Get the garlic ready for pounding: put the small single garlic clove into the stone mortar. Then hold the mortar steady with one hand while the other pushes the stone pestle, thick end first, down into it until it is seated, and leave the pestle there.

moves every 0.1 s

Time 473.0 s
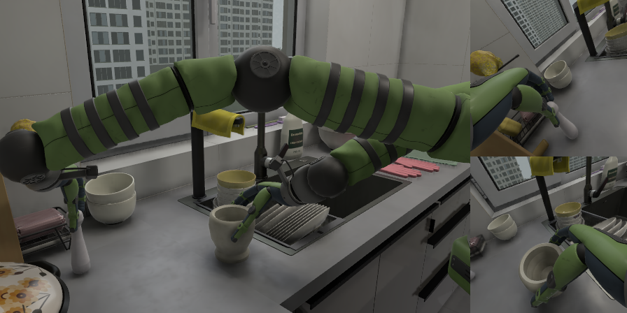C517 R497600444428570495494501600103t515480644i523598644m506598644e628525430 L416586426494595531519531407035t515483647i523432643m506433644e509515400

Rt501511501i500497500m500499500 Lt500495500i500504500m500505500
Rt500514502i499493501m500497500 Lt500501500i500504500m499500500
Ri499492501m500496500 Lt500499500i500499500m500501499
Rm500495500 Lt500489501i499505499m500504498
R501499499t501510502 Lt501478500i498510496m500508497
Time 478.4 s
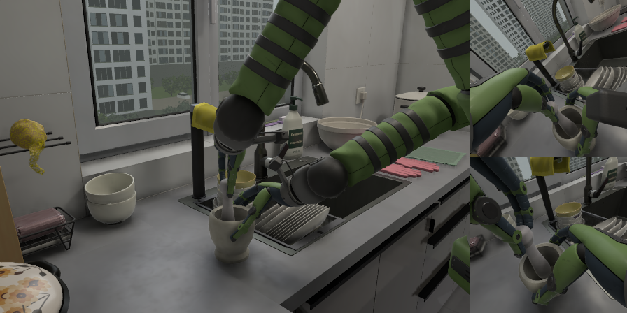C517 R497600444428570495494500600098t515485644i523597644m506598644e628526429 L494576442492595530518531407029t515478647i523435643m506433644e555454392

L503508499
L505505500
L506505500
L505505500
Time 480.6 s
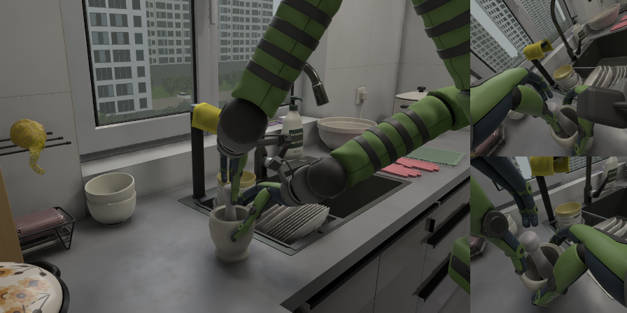C517 R497600444428570495494501600100t515483643i523598644m506598644e628526429 L495576442493595530518530407064t515499645i523420644m506419644e555454392

R503497499t500499501i500503500m500503500 L490491492502495485500t500515500i500483500m500483500
R508492500t500498501i500503500m500503500 L487498491502494482500t500516499i500483500m500483500e484512522
R515485501t500494499i500508500m500508500 L487503490502494482500t500518497i500483500m500483500
R524476501t500493498i500509500m500509500 L488507491502494482500t500515496i500487500m500487500
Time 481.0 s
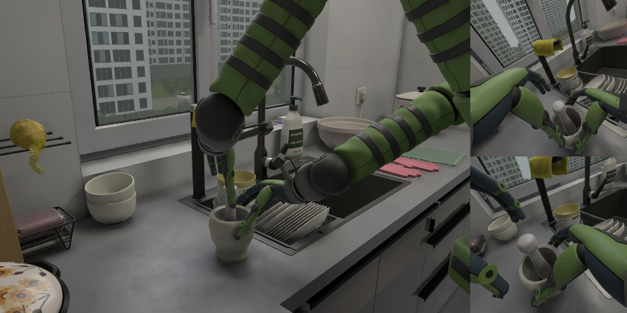C517 R500597444428569495494501600109t515479643i523603644m506603644e629521431 L492575439511594532531527409107t515519644i524397644m506397644e551458398

R532470502t500494498i500507500 L489510492502493483500
R538464502 L490512493502493483500
R542464505t500498499 L492513494502494482500
R544466510501500498500e531456522 L493514494502494482500
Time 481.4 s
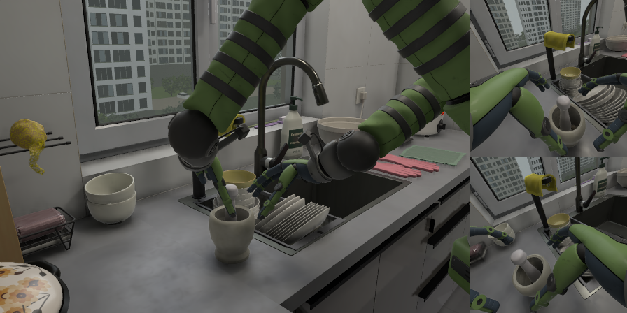C517 R511587445428569495494501600118t515474641i523610644m506610644e638503438 L489578437527589535543522412118t515527641i524390644m507390644e542466406

R546472517501500496500t500499500 L495515495502494482500
R546480524500500495500 L496516496503493483500
R546487529500500495500 L497516497503493483500
R546490532500500495500 L497517498502493482500
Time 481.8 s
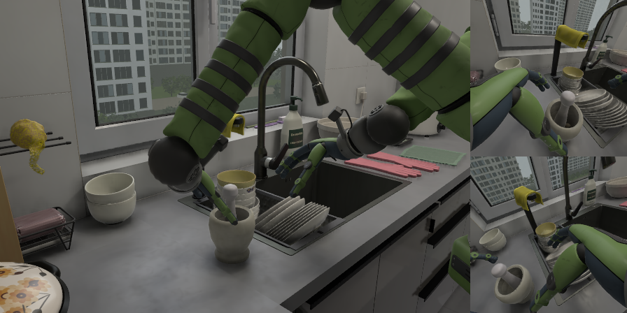C517 R530577454431573496494500600118t515473641i523610644m506610644e651489447 L487585436547578542555511418118t515528641i524390644m507390644e532476410

R544491532501499495500 L498516498502494483500
R541492530501499495500 L499513499502495486500
R536493525500500496500 L500509498501497490500
R528494519500500497500 L501504499501498495500
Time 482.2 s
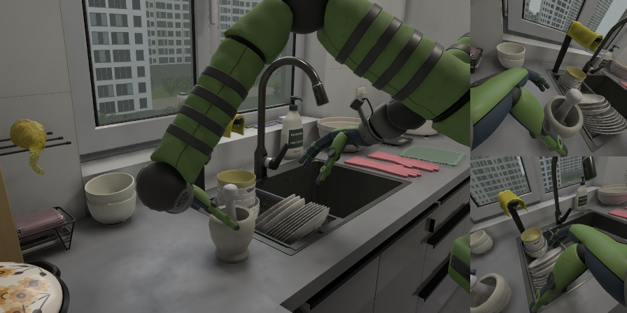C517 R546574465436576496493500600118t515473641i523610644m506610644e663481454 L487590436558567547562501421118t515528641i524390644m507390644e526485412

R518496512
R509498506
hold
L501499499
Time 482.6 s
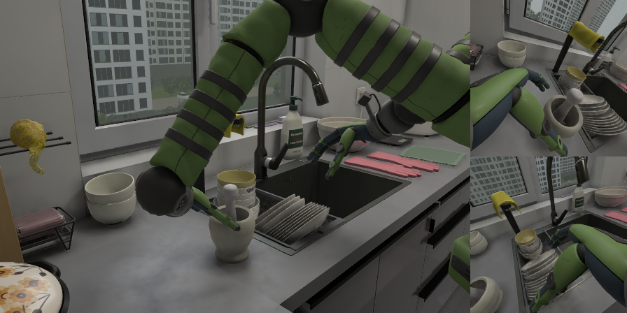C517 R550574469437577496493500600118t515473641i523610644m506610644e667479456 L487590436559566548563500422118t515528641i524390644m507390644e526486412

hold
hold
L504502502
L509507506499501500500
L514512510e500506510
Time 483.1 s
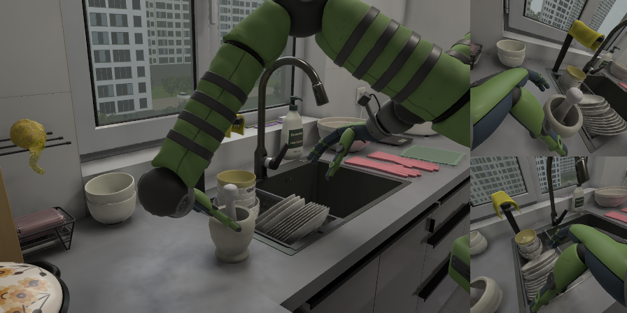C517 R550574469437577496493500600118t515473641i523610644m506610644e667479456 L487591436559566547563500422118t515528641i524390644m507390644e526486413

L517516512
L516515510
L513512509
L510509506
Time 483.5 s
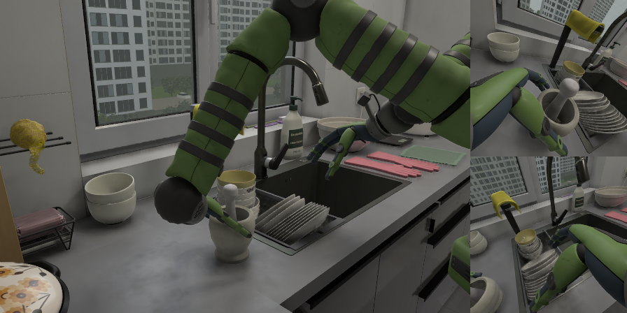C517 R550574469437577496493500600118t515473641i523610644m506610644e667479456 L493597441559566546562500421118t515528641i524390644m507390644e526488416

L509508506
L507506504
hold
hold
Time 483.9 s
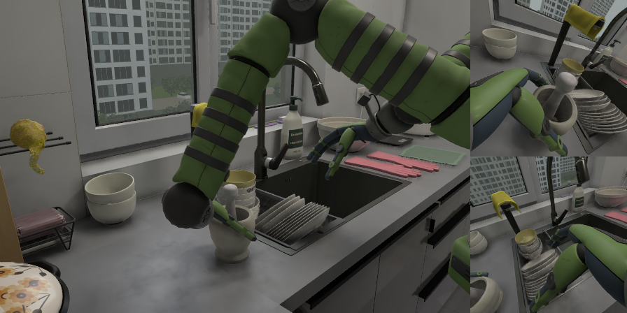C517 R550574469437577496493500600118t515473641i523610644m506610644e667479456 L496600443559566546562500421118t515528641i524390644m507390644e526489417

hold
Lt500491502i499504500m500504500
Lt500487504i499510500m500510500
Lt500487503i500511500m500511500
Lt500490500i500511500m500512500
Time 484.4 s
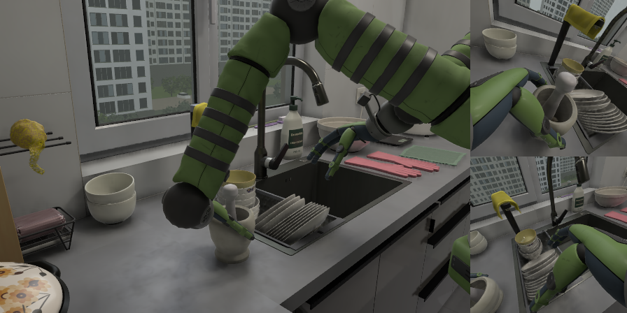C517 R550574469437577496493500600118t515473641i523610644m506610644e667479456 L496600443559566546562500421102t515516644i523399644m506399644e526489417

Lt500495501i501500500m500499500
Lt501492502i499506501m500501500
Lt502481504i499513501m500505500
Lt501477503i499518500m500509499
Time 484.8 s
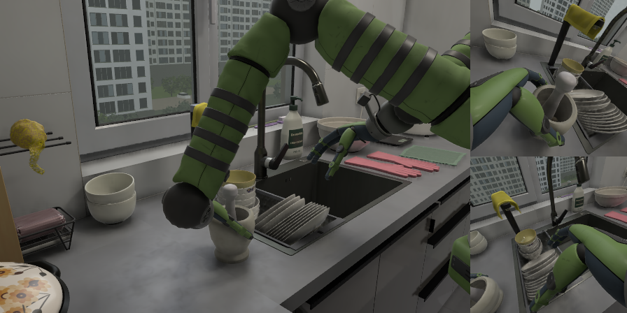C517 R550574469437577496493500600118t515473641i523610644m506610644e667479456 L496600443559566546562500421098t515513644i523400644m506400644e526489417

hold
Lt501474501i499521499m500512499
Lt502474501
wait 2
L501493499
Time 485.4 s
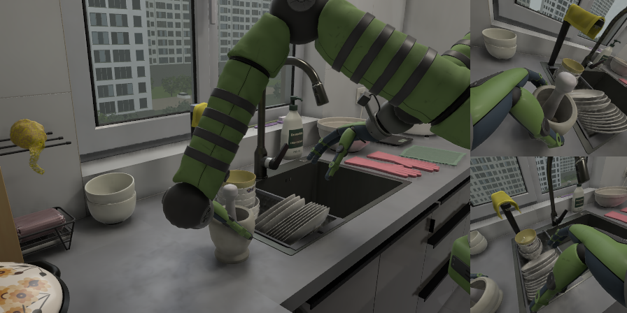C517 R550574469437577496493500600118t515473641i523610644m506610644e667479456 L496600443559566546562500421096t514513644i523402644m507402644e526489417

L501488500
L497485504
L493485510
L487487517t505474502m500510499
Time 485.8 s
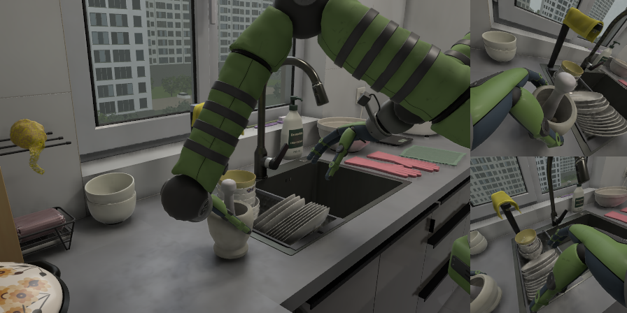C517 R550574469437577496493500600118t515473641i523610644m506610644e667479456 L495597444559566546562499421095t513512644i523402644m506402644e527486417

L483491522
L480495526
L478497529
L478497530501499500500e496516515
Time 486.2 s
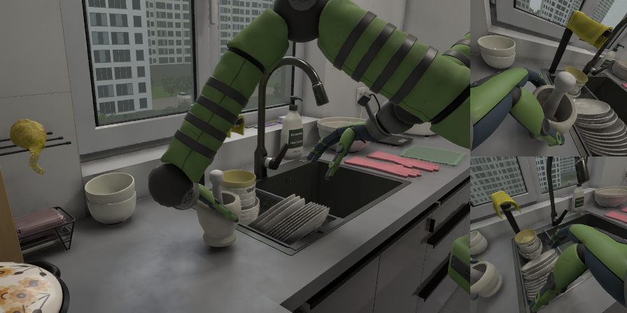C517 R550574469437577496493500600118t515473641i523610644m506610644e667479456 L487595455559566546562499421096t515512644i523401644m506401644e527488420

L478497530e496516515
L478497530
L478497530
L478498530
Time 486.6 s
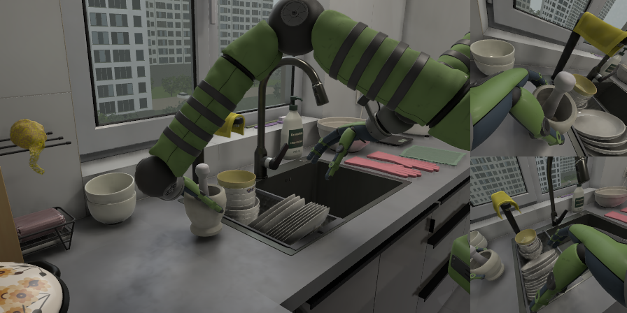C517 R550574469437577496493500600118t515473641i523610644m506610644e667479456 L478595467560565547562499422096t515511645i523401644m506401644e526494425

L478497530
L478497530
L478496530
L478496530
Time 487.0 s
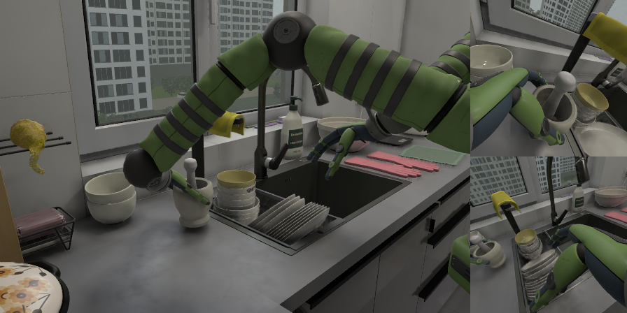C517 R550574469437577496493500600118t515473641i523610644m506610644e667479456 L470595479560565547562499422096t515511645i523401644m506401644e524501428

L477497530
L477497529
L478497530
L479496529e494532508
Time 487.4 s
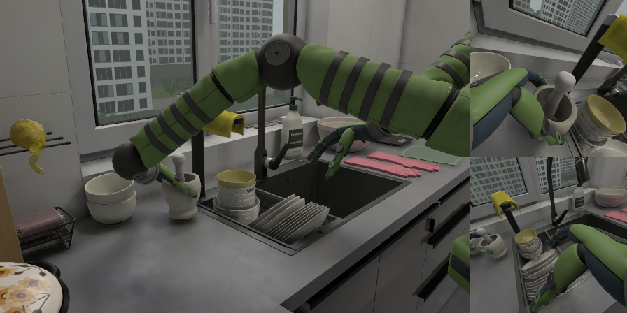C517 R550574469437577496493500600118t515473641i523610644m506610644e667479456 L461596491560565546562499422096t515511645i523401644m506401644e521511431

L480497527
L483498524
L486500519
L491504512
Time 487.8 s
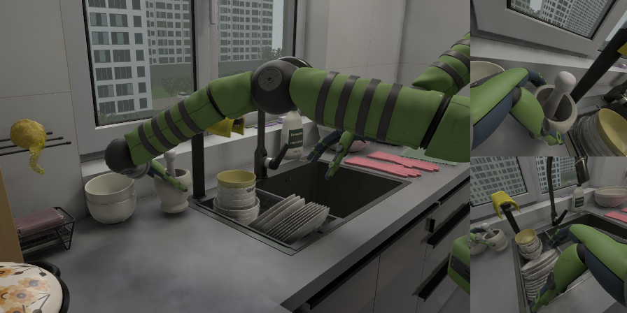C517 R550574469437577496493500600118t515473641i523610644m506610644e667479456 L453596501560566546562499421096t515511645i523401644m506401644e519523433

L496508505
L499509500
L501507499
L501502499
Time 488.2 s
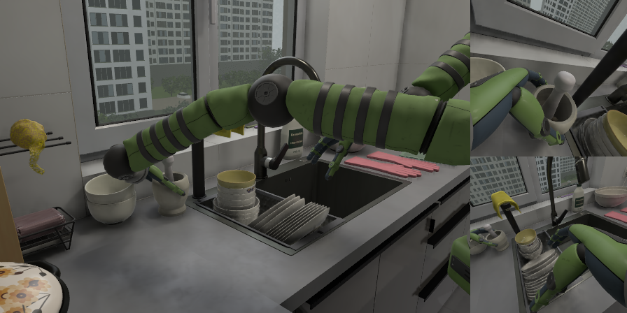C517 R550574469437577496493500600118t515473641i523610644m506610644e667479456 L452600502559566547562500422096t515511645i523401644m506401644e517528432

hold
L501499499500499500500
hold
Lt501476501i498521500
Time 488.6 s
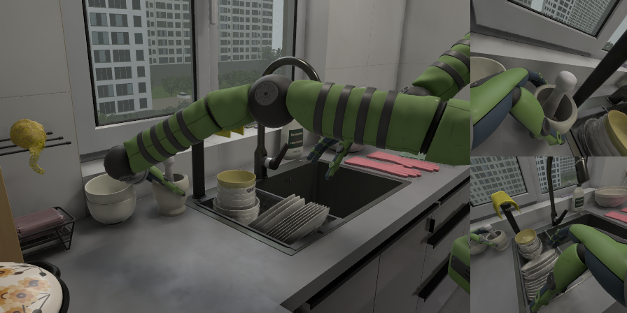C517 R550574469437577496493500600118t515473641i523610644m506610644e667479456 L452600502559566547563500422096t516511645i523401644m506401644e517528432

L502499499t500488502i499511501m500506500
L502498499t499500500i500501500m499500500
L502497499t500501500i500499500m500499500
Lt500501501i500498500m500498500
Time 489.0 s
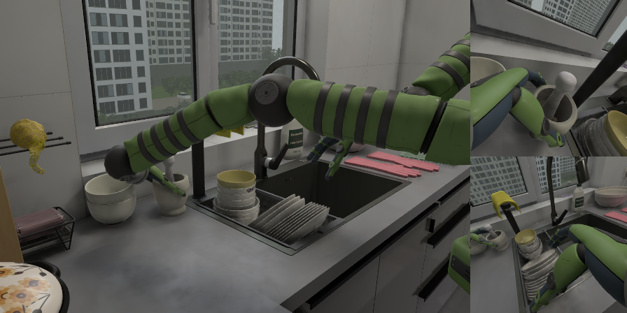C517 R550574469437577496493500600118t515473641i523610644m506610644e667479456 L452600502559566548563500422100t515514644i523399644m506400644e518528432

Lt501499501i500498500m500498500
Lt501499501i500497500m500497500
L499496497t501508498i500491500m500491500
L496492494t500513496i500492500
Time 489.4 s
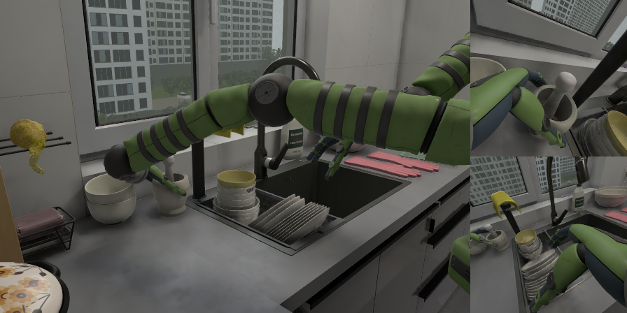C517 R550574469437577496493500600118t515473641i523610644m506610644e667479456 L452600502559566547563500422112t516519644i523392644m506392644e518528432

L491487490
L487482487i500499500
L484478483
L483473480
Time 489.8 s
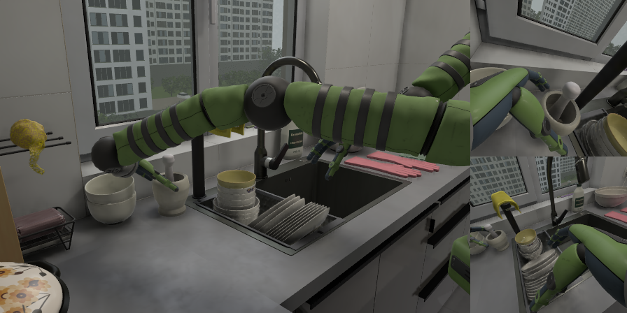C517 R550574469437577496493500600118t515473641i523610644m506610644e667479456 L446593497559566547563500422118t515527641i523389644m506390644e515528428

L484471478
L487472479
L490477482
L493482486
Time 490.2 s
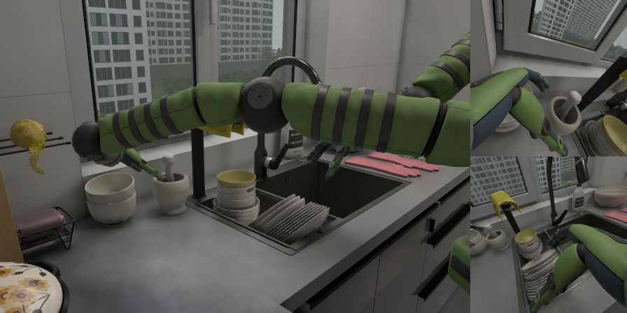C517 R550574469437577496493500600118t515473641i523610644m506610644e667479456 L440584490559566547563500422118t515527641i523389644m506390644e513528422

L496489490
L499494495
hold
hold
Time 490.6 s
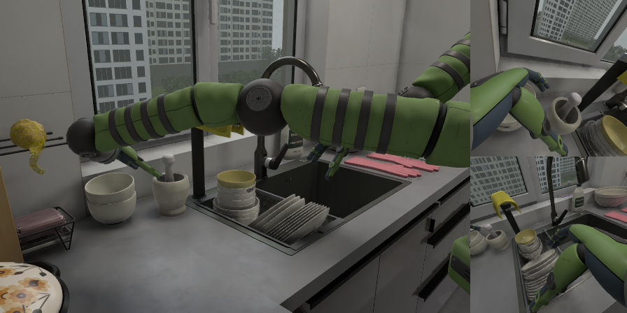C517 R550574469437577496493500600118t515473641i523610644m506610644e667479456 L439582488559566547563500422118t515527641i523389644m506390644e512529420

hold
hold
hold
hold
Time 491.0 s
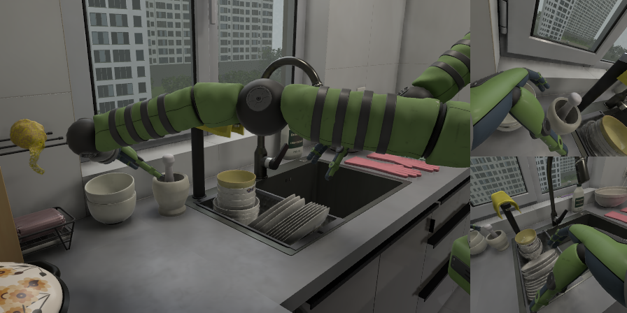C517 R550574469437577496493500600118t515473641i523610644m506610644e667479456 L439582488559566547563500422118t515527641i523389644m506390644e512529420

hold
hold
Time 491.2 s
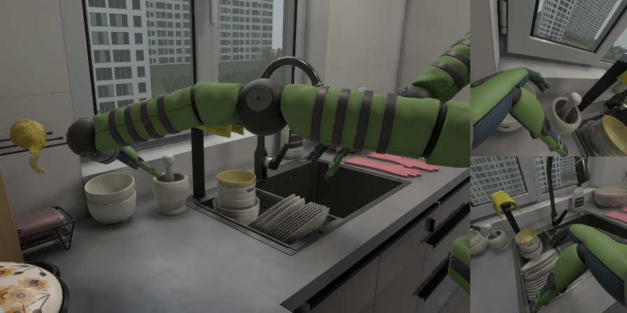C517 R550574469437577496493500600118t515473641i523610644m506610644e667479456 L439582488559566547563500422118t515527641i523389644m506390644e512529420

hold
hold
hold
hold
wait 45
done
